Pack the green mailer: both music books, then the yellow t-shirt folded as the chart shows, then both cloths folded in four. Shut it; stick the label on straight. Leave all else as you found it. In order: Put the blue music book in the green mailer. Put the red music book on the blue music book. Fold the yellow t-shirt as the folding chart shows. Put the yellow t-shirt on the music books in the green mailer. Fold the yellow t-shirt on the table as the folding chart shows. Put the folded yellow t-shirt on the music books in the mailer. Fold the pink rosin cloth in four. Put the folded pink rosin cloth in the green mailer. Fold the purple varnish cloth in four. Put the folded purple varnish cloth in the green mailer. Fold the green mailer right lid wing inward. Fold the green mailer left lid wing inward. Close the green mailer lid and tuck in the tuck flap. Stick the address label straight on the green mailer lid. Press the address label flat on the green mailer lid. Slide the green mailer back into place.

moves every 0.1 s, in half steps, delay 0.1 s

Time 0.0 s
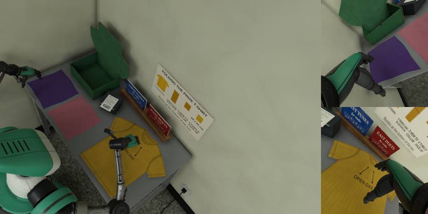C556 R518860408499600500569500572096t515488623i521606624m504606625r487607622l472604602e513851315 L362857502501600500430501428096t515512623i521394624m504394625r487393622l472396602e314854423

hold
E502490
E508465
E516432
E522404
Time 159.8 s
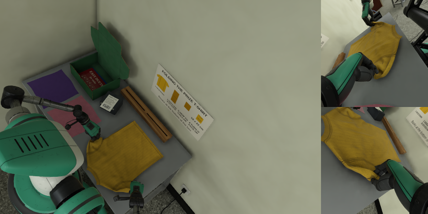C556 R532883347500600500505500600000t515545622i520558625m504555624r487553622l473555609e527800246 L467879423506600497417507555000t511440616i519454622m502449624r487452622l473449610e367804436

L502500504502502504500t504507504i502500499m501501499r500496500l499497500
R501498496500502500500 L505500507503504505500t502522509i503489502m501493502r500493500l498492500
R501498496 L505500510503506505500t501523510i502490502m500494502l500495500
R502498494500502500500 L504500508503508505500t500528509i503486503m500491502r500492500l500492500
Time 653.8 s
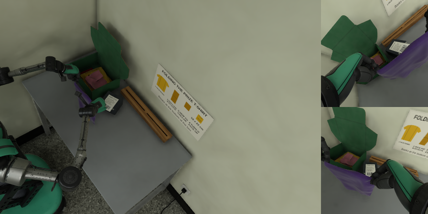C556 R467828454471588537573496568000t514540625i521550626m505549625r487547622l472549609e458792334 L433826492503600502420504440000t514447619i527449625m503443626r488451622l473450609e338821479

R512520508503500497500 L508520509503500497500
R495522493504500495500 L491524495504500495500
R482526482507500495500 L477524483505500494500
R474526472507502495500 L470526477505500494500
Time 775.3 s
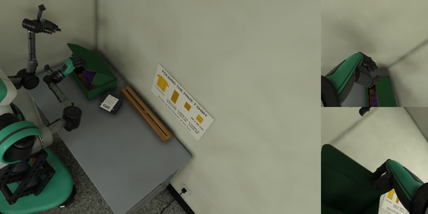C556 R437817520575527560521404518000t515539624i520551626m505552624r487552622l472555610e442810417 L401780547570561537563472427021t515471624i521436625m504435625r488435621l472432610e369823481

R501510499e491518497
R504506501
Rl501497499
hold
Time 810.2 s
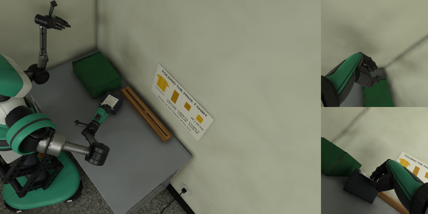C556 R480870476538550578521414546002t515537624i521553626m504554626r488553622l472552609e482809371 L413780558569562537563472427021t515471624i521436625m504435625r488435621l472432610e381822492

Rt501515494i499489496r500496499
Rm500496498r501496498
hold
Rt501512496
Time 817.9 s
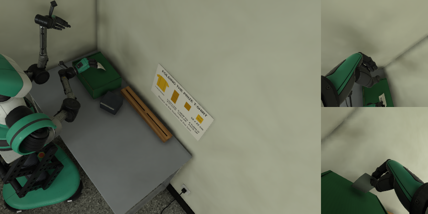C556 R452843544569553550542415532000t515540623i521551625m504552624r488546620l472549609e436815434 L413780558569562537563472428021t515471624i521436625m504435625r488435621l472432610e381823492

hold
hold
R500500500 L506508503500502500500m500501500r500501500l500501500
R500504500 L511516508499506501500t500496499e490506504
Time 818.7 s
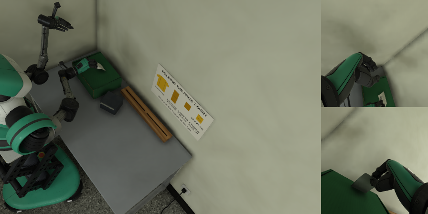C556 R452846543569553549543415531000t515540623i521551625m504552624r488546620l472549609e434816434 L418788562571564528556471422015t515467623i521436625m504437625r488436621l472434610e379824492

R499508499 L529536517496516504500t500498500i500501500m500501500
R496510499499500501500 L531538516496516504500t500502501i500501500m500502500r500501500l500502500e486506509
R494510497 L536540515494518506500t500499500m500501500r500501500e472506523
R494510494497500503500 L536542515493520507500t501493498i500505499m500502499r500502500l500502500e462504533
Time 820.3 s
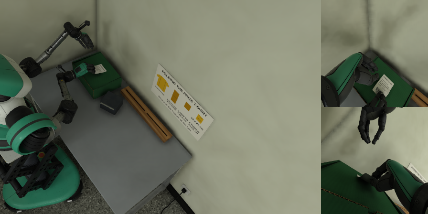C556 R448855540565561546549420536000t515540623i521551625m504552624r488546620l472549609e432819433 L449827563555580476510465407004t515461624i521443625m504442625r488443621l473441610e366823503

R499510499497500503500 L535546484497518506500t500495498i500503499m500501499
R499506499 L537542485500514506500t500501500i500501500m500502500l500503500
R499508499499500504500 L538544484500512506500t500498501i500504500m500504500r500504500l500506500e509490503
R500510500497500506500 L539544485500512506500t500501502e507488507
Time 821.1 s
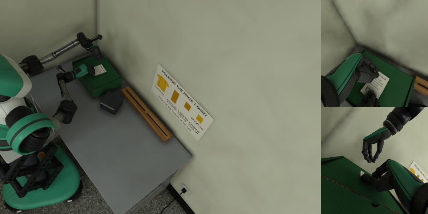C556 R448859540562565543553424538000t515540623i521551625m504552624r488547621l472549609e431820432 L464845556543583466496464407000t515458624i521447625m504448625r488449621l472447609e372818504

R501506499499500504500 L525526488500506503500t503476490i499512495m500505498
R503504500m500497500 L518516493500504500500t502484494i499509497m500503498
R503504500499500501500 L508510497500502500500t501495498i499505498m500501499
L503504500t501500500i500503499m501500500
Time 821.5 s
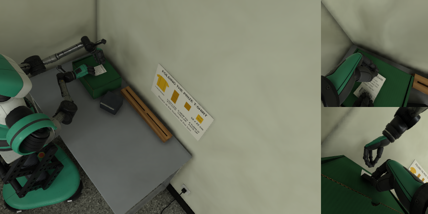C556 R448859540561566543554425539000t515540623i521551625m504552625r488548621l472549609e432820432 L467849555542584465493464407000t514454623i521447626m504448624r488449621l472447609e375817502

R503504500 Li500503499
hold
hold
L500500500
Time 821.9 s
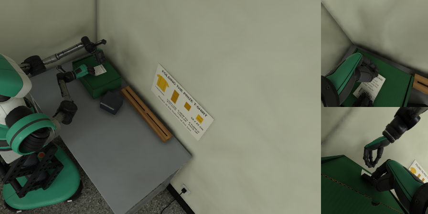C556 R448860540561567543554425539000t515540623i521551625m504551625r488548621l472549609e432820432 L468849555542584465493464407000t515456624i522447626m505448625r488449621l472447609e375817502

Lt500498499
R503500500t501510496m500497498r501497498
R503498500501500499500
Li500502499
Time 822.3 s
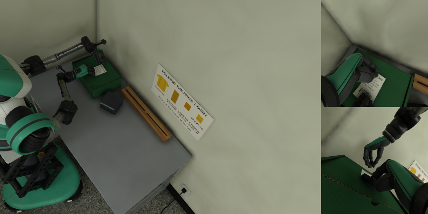C556 R448859540561566543554425539000t515540623i521550625m504551624r488548621l472549609e432820432 L468849555542584465494464407000t514457624i521447626m505448625r488449621l472447609e375817502

R500498500501500499500
hold
hold
R500496500501500499500
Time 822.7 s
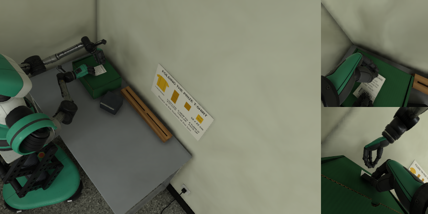C556 R448859540562566543553425539000t515539623i521550625m504551624r488548621l472549609e432820432 L468849555542584465494464407000t515456624i522447626m505448625r488449621l472447609e375817502

R499494499503498497500
R499492499504498496500
R499494499503498497500m500498499r499500500 Li499503499
R501496499503496497500t502511496r499502501
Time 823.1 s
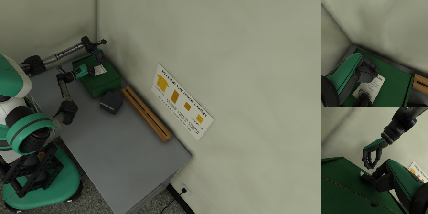C556 R448858540563563546551423538000t515540623i521550625m504551624r488546620l472549609e433820432 L468849555542584465494464407000t514456624i521447626m505448625r488449621l472447609e375817502

hold
R501498499500494497500 Lt501497499
R499498499500494497500
R499498499501494499500
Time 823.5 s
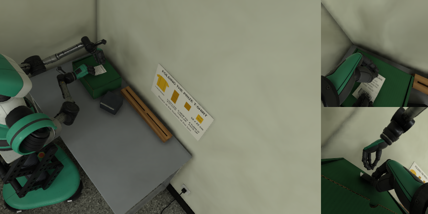C556 R448858540562562548548422539000t515540623i521550625m504551624r488548621l472549609e435820431 L468849555542584465494464407000t515456624i521447626m505448625r488449621l472447609e375817502

hold
R500498500500496500500
R500498500500498500500
hold
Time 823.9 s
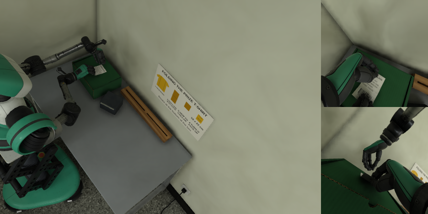C556 R448857540561562550547421540000t515540623i521550625m504551624r488548621l472549609e437821430 L468849555542584465494464407000t515456624i521447626m505448625r488449621l472447609e375817502

hold
hold
R500502500499500501500
R501504499 Li500502499
R501504499497500503500
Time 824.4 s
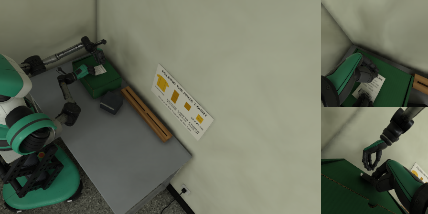C556 R448858540561562549548422540000t515540623i521550625m504551624r488548621l472549609e437821430 L468849555542584465494464407000t515456624i521447626m505448625r488449621l472447609e375817502

hold
R501502499497500503500 Lt500498499
R501504499
R501504499497500503500
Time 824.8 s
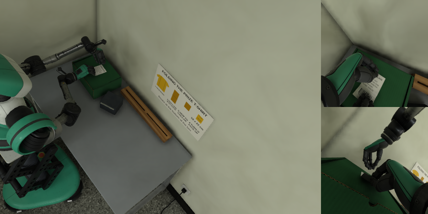C556 R448859540560564548549423541000t516540623i521550625m504551624r488548621l472549609e437821430 L468849555542584465494464407000t515456623i521446625m505448625r488449621l472447609e375817502

Rt500511497
R501502499
hold
R501502499499500501500i499489496m500497499r501498499
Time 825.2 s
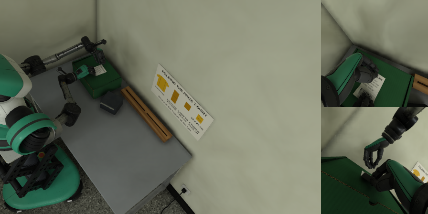C556 R448859540559565548550424542000t515540623i521551625m504551624r487549621l472549609e437821430 L468849555542584465494464407000t515456623i521447625m505448625r488449621l472447609e375817502

hold
hold
R503500497 Li500503500
hold
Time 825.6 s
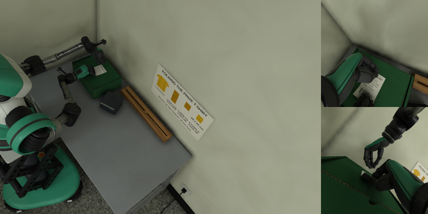C556 R448859540558566548550425543000t515540624i520551626m504551625r488548621l472549609e437821430 L467849555542584465494464407000t515456623i521446625m505448625r488449621l472447609e375817502

R503498497501498499500t500512496 Lt501497499
R503498497
R503498497501498499500
R503498497
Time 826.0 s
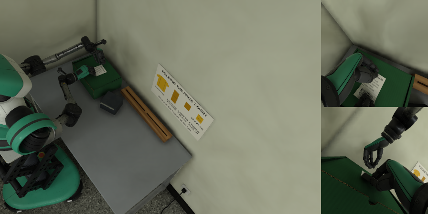C556 R449859539558565548549424543000t515540624i520551626m504551625r488548621l472549609e439821429 L468849555542584465494464407000t515457623i522447626m505448625r488449621l472447609e375817502

R501498496501498499500
R501496496 Li499503499
Lt501496500
R501498499
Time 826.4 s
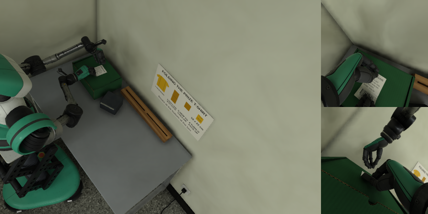C556 R449859539558564550548423543000t515540624i520551626m504551625r488548620l472549609e440821428 L468849555542584465494464407000t515457623i521447626m505448625r488449621l472447609e375817502

R501500499500498500500 Lt501497499
hold
hold
hold
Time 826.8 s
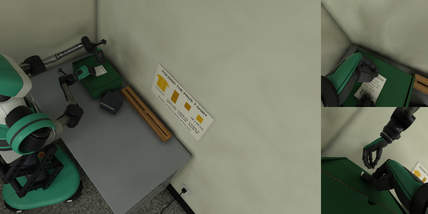C556 R449859539558564550548423543000t515540624i520551626m504551625r488547620l472549609e441821428 L468849555542584465494464407000t515457624i521447626m505448625r488449621l472447609e375817502

Lt500497499
Rt500507497i500493497m500498499r499500500
R500498500t500501500i500499500m500499500r499500500 L503500497
R503496500t500499500i500501500m500501500r500501500l500501500 L504500496
Rt500498500i500501500m500502500r500502500l500502500 L507498493
R501496501t500500499m500501500r501501500l500501500 L506498491
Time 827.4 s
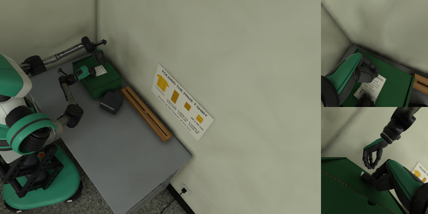C556 R449858539558564550548423543000t516538624i520551626m504551625r488548620l472549609e441821428 L468849555542584465494464407000t514457624i521447626m505448625r488449621l472447609e375817502

R501496501t499501500i500503501m500501500l500501500 L506498491
R501494501t499499499i500508501m500504500r500503500l500504500 L506500491
R501494501t500493500i500516500m500509500r500511500l500511500 L506498491
R500494500t500495500i500507499m500505500r500508501l500506500 L507500493
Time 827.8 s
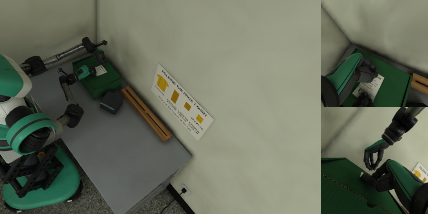C556 R450858539558564550548423543002t515537624i520553626m504554625r488551620l473552609e441821428 L469849553542584465493464407000t514457624i521447626m505448625r488449621l472447609e376817502

R493492493499498501500t500490500i500508498m500507500r500509501l500511500 L506502494
R483490483499494501500t499494500i501503499m500503500l500506500e525498488 L504504496
R471488472497490503500t499492500i501505500m500506500r499507500l500508500e538500478 L503506497
R463488464496488504500t499494500l500505500e536508471 L504506499
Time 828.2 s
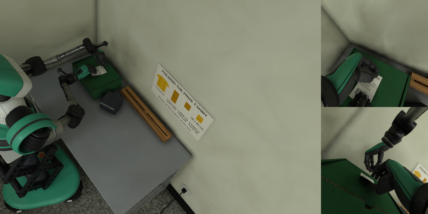C556 R447856537556565551547424545020t515527624i521563625m504562625r488561621l473564609e446821426 L471849552542584465494464407000t514457624i521447626m505448625r488449621l472447609e376817501

R458494460496488504500t500495500e529520464 L504506499
R458498460497488503500t500497500e519526463 L504502499
R458504457497488503500 L501504499
R458508457497490503500t500500501 L503502500
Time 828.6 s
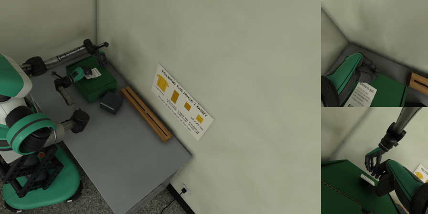C556 R438855528549568555545427551028t515522624i521565625m504565625r487565621l473568609e451825418 L471851552542584465494464407000t514457624i521447626m505448625r488449621l472447609e377817501

R461514457497490503500 L503506500
R471514464499488501500t500504500 L504504499
R484516473500488500500t500506500m500500501 L501504499
R495526482499488501500t500506500l500499500 L501506499
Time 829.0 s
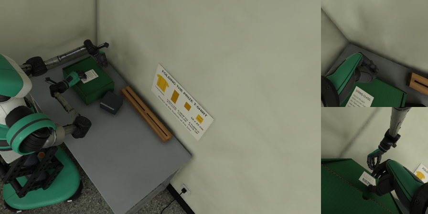C556 R432858520544569558541428556024t515526624i521565625m504565625r487565621l473568609e454828413 L472852552542584465493464407000t514457624i521447626m505448625r488449621l472447609e378816500

R505542486499488501500t500504499i500498500m500499500e518500478 L501508499
R515554487499488499500t500504499i500495499m500497499e517500480 L501508499
R520560491499490499500t498491503i500499500m500499500 L503510500
R520564494497494500500t497483504 L503514503
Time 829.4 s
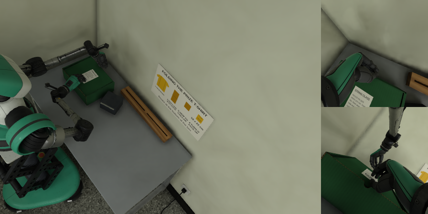C556 R432862518539569561537427558001t518547619i521562625m504564625r487565621l473567609e457827409 L472853551542584465493464407000t514457624i521447626m505448625r488449621l472447609e378817500

R523562500t496473507 L503514503
R528564505t495466507 L504512504
R504506507499500501500t494464508i500497500m500497500r500497500l500497500 L506506508
Rt494460508
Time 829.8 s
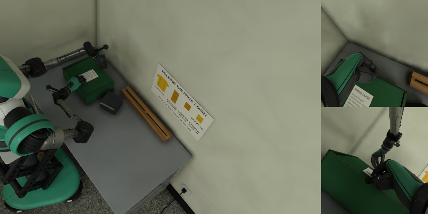C556 R432863518535571561537429560000t519551618i521564625m504564625r487565621l473567609e458827408 L471854550542584465493465407000t514457624i521447626m505448625r488449621l472447609e378817500

Rt493461507
Rt495464505
R508522500t495463504
R507522501t494463503
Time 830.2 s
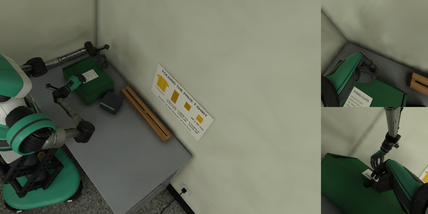C556 R431861518535570562537428559006t517540622i521561625m504561625r487562621l473564609e458828408 L472854551542584465493464407000t514457624i521447626m505448625r488449621l472447609e378817500

R507522501t494462503
R507520501t494462503
R506520500t495462503
R506518500
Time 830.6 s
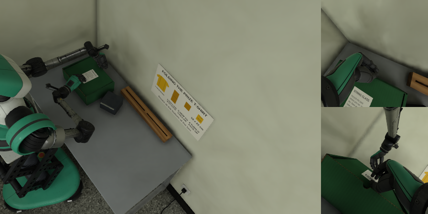C556 R431860519535569563537428559009t516537623i521561625m504561625r487562621l473564609e458827408 L472854551542584465494464407000t514457624i521447626m505448625r488449621l472447609e378817500

Rt494463502
R504520499
R504520499
R504516499
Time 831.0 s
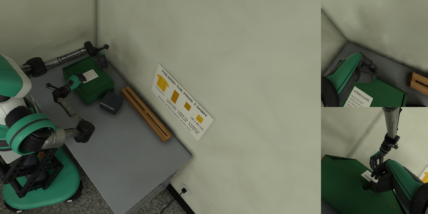C556 R432859519536569563537428559012t516534624i521561625m504561625r487562621l473564609e458827408 L472855551542584465494464407000t514457624i521447626m505448625r488449621l472447609e378817500

R504516499
R504512499t494462500i500504500m500504500r500503500l500504500 L500498500
R504504496t494464500 L500496500
R503494494497502500500i500504500m500505500r500504500l500504500e506492503 L499494501501502501500
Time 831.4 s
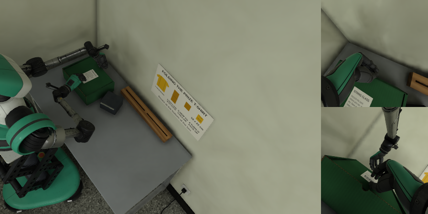C556 R432859519536569563537428559017t516531625i521563625m504563625r487564621l473566609e459827408 L472854551542584465493464407000t514457624i521447626m505448625r488449621l472447609e378817500

R503484494497504500500t495469499 L497492500
R504476496t496472498i500503500m500503500r500503500l500503500 L497490500503504503500
R507474493t497480498l500502500 L494490500503504503500
R515474481t499487498i500505500m500505500r500505500l500505500 L491488497504506504500
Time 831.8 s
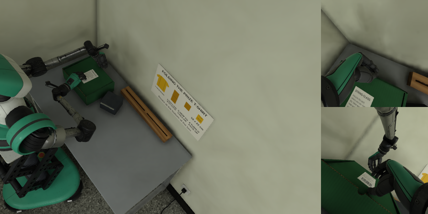C556 R432854518536570562538429559046t512505625i521567625m504567625r487568621l473570609e461825408 L472853551540585465492466406000t514457624i521447626m505448625r488449621l472447609e377817500

R529472464497502500500t501500499 L487490493506508506500
R543474447t503499500i500504500m500505500r500506500l500506500e546480450 L483492489509512508500i500502499l500499500
R556476434499500501500t504502500i500504500m500504500e554474433 L477492486510516510500t501501500i500500499m500499500r500498500l500497500
R560478430497500503500t503507501i500506500m500506500r500506500l500506500e553472423 L476492485510518510500t500505500i500496500m500496500r500495500l500495500
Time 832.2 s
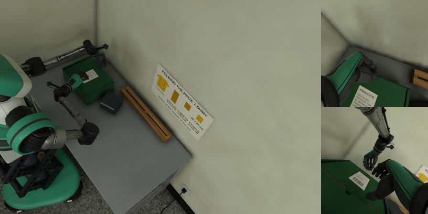C556 R439849510537571560538429560058t513499624i521572625m504573625r487573621l473575609e469822398 L468851550534588467487470406000t514457624i521447626m505448625r488449621l472447609e374819501

R556482434t501514500l500504500e544474426 L477496483509518511500t500507500i500496500r500494500l500495500
R551484441496500501500t500503501i500504500m500504500r500505500l500504500 L478498482511518511500i500496500m500496500r500495500l500495500
R547486451496500501500t500505501i500499500m501501500 L478500479511520511500t501503501i500498500
R545486457496502501500t500503500l500502500 L476500479513522510500t501502501m499498501r500498500
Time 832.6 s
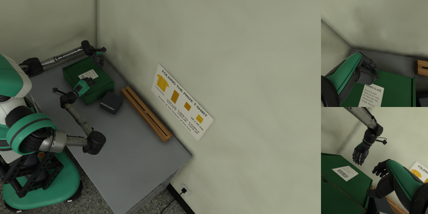C556 R451845497535573559539431561055t515508625i521577625m504578625r487579621l473581609e477816384 L463850546523593471477476406005t514463624i521443626m505444625r488443621l472441609e370822502

R545490460496502501500i500501500m500501500l500502500 L474502478513524510500l500499500
R545490463497502503500t500501499i500506500m500504500r500503500l500504500e518472450 L474502475513526510500t500502500i500499500m500498500r500498500l500499500
R546490464497502503500i500507500m500505500r500504500l500504500e516470452 L474502475513526510500t500501500l500499500
R545490465497502503500t500498500i500506500m500505500r500504500l500503500e512472453 L474504475511526508500t500502500i500498500m500498500r500498500l500498500
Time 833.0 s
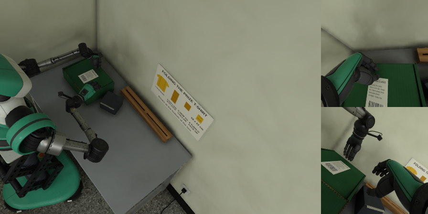C556 R460843489535575557541433563054t515511624i521580625m504580626r487582621l472584609e481811373 L458851542511597477462483409008t515465624i521442626m504442625r488441621l472439609e364825503

R546492467496504501500t500497500i500505500m500504500r500504500l500502500e509474456 L476504476511522508500t500501500m500499500
R545492468496504501500t500497500i500504500m500504500r500503500l500503500 L478504479511518505500t500501500m500499500
R543494467497502503500t500497500i500503500m500503500r500503500l501501500 L481506482510516504500t500501500i500499500m500499500
R545496465497502503500t500496500i500503500m500504500r500503500l501501500 L483508483507512504500
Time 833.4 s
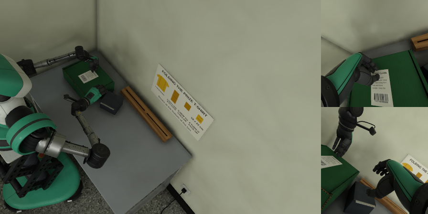C556 R471841481535577554543436564063t515508624i521586625m504586625r487586621l473589609e482806364 L452852537503599486448490415011t515466624i521440626m504440625r488439621l472438609e358828503

R545496463497504503500l500502499 L484508485507510504500
R549496461496504501500t500497500i500503500m500503500r501503500l499504499 L486512486507508504500r500499500l500499500
R550498460494504503500 L487512485507506501500
R549496461t500497500i500503500m500503500r500503500l499504498 L487514485507506501500
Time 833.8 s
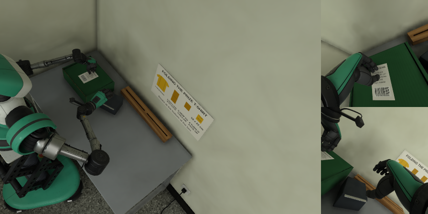C556 R479841474535579551545438564069t515505624i521589625m504589625r487589621l473590609e482801353 L449854535500600491444492417012t515467625i521440626m504440625r488439621l472437609e354830503

R546496461497502503500m500502500 L487516487506506503500
R543498464497504503500t500497500i500503500m500503500r500503500l500503499 L490514490506504503500t500501500i500499500m500499500
R539498468497504503500e494474469 L491514492504504501500
R534498474t500497500i500503500m500503500r500503500l500505498 L493512493504504501500
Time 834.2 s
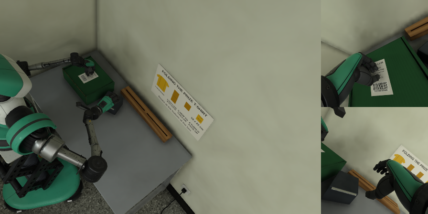C556 R490840466534581548548441564076t515501624i521592625m504593626r488593621l473593608e480796345 L447857532499600496441496419014t515467625i521439626m504439625r488439621l472437609e351831502

R525498480499502501500l500503499 L494510494
R515500487 L496506496
R507500493
L499502499500500500500
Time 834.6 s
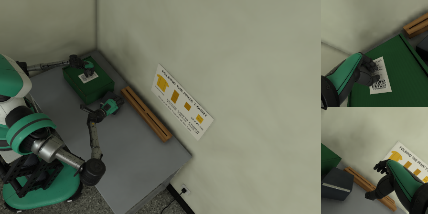C556 R494840463534581548549441564080t515499624i522594625m504594625r487595621l473596607e479793342 L446858531498600497440496420014t515468625i521438626m504439625r488439621l472437609e350832502

hold
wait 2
Li499501499
R499500501
hold
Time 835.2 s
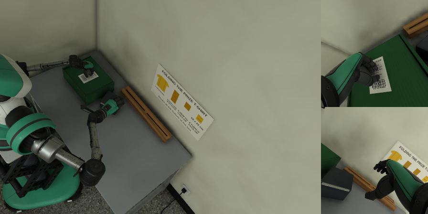C556 R494840462534581548549441564080t515499624i522594625m504595625r487595621l472596607e479794342 L446859531498600497440496420014t515468624i521439625m504439625r488439621l472437609e349832502

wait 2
L500502500i501500501
L499506499501500499500
L499508499503500497500
L500510497506500497500i500499500
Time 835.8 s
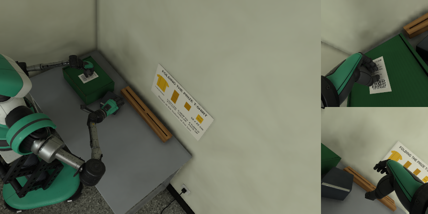C556 R493840463534581548549441564080t515499624i522594625m504595625r487595621l472596607e479794342 L446859531500600498440498420013t515468624i521440625m504439625r488439621l472437609e349832502

L500510497506500497500i500498500
L499510496506502497500
L499510496504502499500
L499512499503500497500i501497501
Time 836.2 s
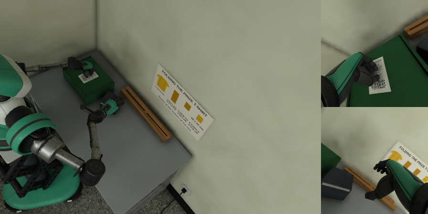C556 R493840462534581548549441564080t515499624i522594625m504595625r487595621l472596607e479794342 L446859531502600503440504420013t514467624i521440625m504439625r488439621l472437609e347833501

Lt501504500i501494501m500497500r500497500l500497500
Lt501505500
R501500501497500500500 Lt501506501i500494501
Lt501507501i500494501
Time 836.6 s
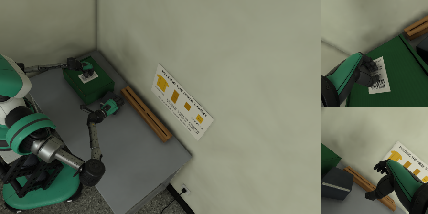C556 R493840462534581547549442565080t515499624i522594625m504595625r487595621l472596607e479794342 L446859531504600503440505420015t514467623i521438625m504437625r488436621l472434610e346834501

R501500501500500500500 L500510500t502510501i500490501m500495500r500497500l500497500
R500500503 Lt502511501i500490501
Lt502510501i500490501m500495500
Lt501508501m500499500
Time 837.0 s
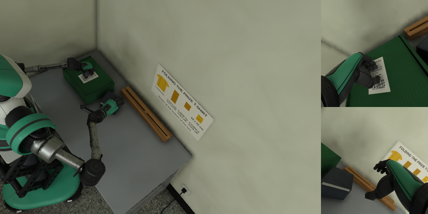C556 R493840463534581547549442565080t515499624i522594625m504595625r487595621l472596607e480794342 L446859531504600503440505420027t516474624i521433625m504432625r487433621l472431609e346834501

L499512501t501510501i499491501m500498500r500497500l500497500
Li499491501
Lt500512501i499489501m500496500r500495500l500495500
hold
